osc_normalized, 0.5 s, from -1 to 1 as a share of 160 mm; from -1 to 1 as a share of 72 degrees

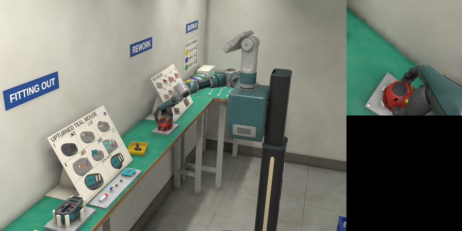R 541 -227 840, -1 -1 -100, 100 2 -1, 58, tips 15 11 124, 24 83 126, 6 85 125, -10 42 56, -22 42 51. Base. Camera -220 1731 1656, 32 -88 -35, -94 -34 1

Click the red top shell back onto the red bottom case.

[0.003, -0.002, -0.069, -0.001, 0.003, 0.004, 0.11, 0.000, 0.000, 0.000, 0.000, 0.000, 0.000, 0.000, 0.000, 0.000, 0.000, 0.000, 0.000, 0.000, 0.000, 0.000, 0.000, 0.000, 0.000]
